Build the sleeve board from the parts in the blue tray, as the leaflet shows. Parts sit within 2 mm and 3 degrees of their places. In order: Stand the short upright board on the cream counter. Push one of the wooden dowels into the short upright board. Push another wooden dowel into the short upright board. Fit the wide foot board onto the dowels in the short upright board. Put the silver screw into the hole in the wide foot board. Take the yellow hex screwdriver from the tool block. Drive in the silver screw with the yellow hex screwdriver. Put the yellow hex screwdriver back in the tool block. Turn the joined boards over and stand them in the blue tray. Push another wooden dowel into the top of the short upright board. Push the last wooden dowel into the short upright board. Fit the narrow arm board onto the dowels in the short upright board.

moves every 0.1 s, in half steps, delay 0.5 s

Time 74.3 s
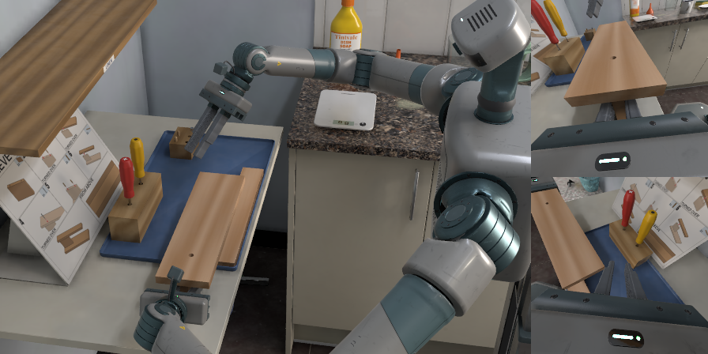C534 R454751642446571455436500577025e568726702 L461779555515542590599500483018e508746433

R485530644500546500500
R487536632502542501500e508502502
R489540617502538501500
R494540592502530501500
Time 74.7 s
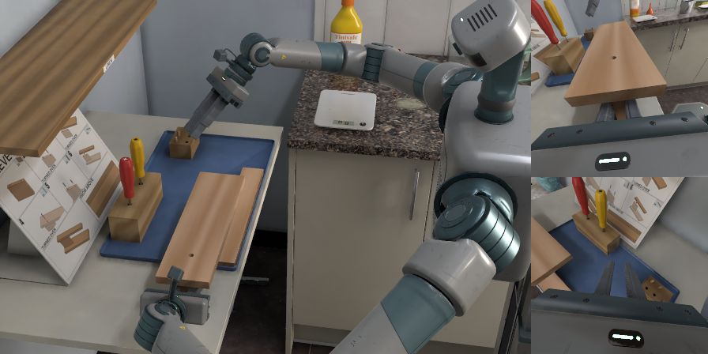C534 R451752667436571471459500591025e575724705 L461779555515542590599500483018e508746433

R496536565502522501500
R499524537502514501500
R500512516
hold
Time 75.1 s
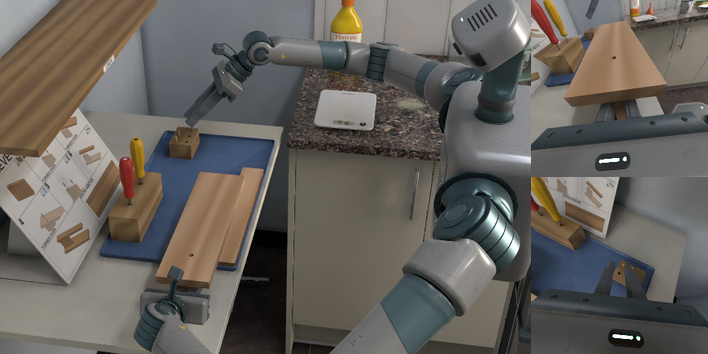C534 R448757688431571486481501598025e578724707 L461779555515542590599500483018e508746433

hold
hold
hold
hold
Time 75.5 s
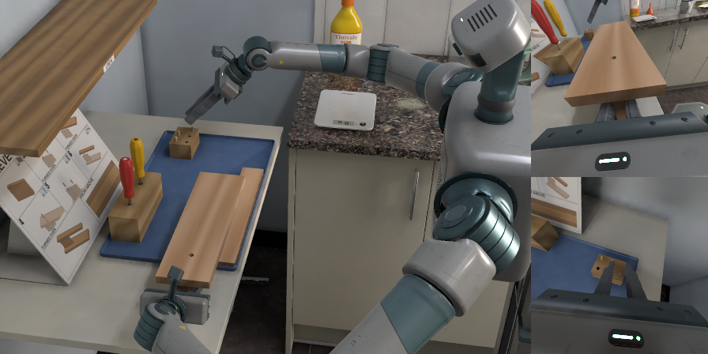C534 R446764703429571499498500600025e579725707 L461779555516542590599500483018e508746433

hold
R502498497
hold
hold
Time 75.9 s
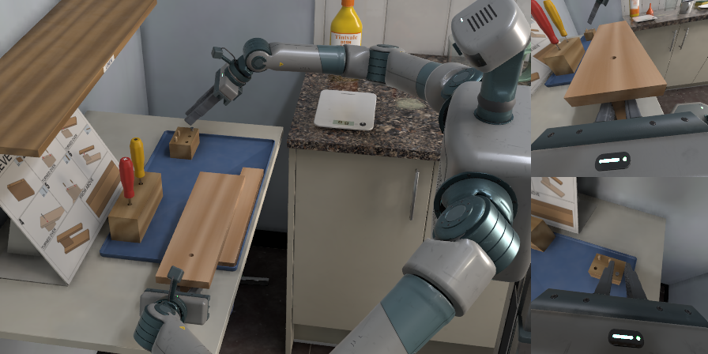C534 R446764704429571500500500600025e579725706 L461779555516542590599500483018e508746433

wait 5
R501504498
R501512498
R501522498
R503526499
R504526498
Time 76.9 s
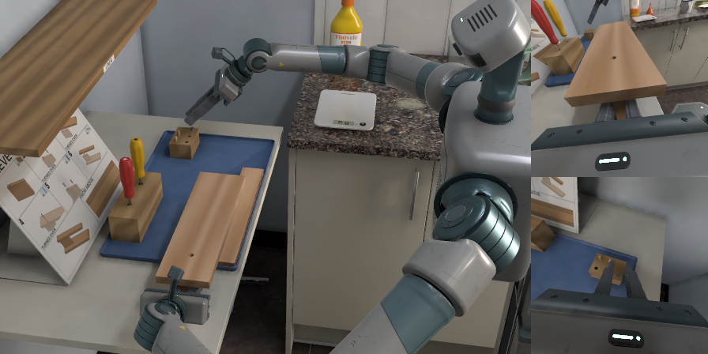C534 R446764703429571500500500600025e579725706 L461779555516542590599500483018e508746433

R503520499
R501512498
R501506498
hold
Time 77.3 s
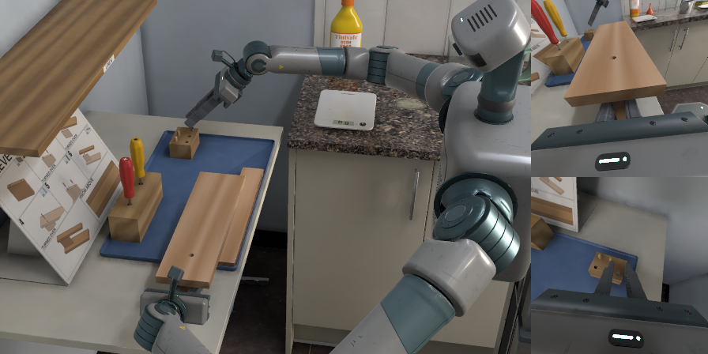C534 R446767703429571500500500600025e579726706 L461779555516542590599500483018e508746433

R503500499500500500475
hold
hold
hold
